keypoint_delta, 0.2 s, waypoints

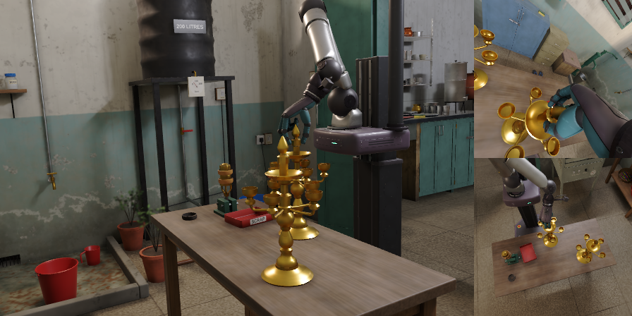R 178 156 1319, 1 100 0, -100 1 0, 28, tips 15 25 124, 23 68 126, 6 68 125, -10 40 63, -21 39 56. Base. Camera 462, -1 15 99, 100 5 0

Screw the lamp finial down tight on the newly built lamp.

R502499501486501525510501477t500501500i500498500m500499500r500500504l500500503 B501500500
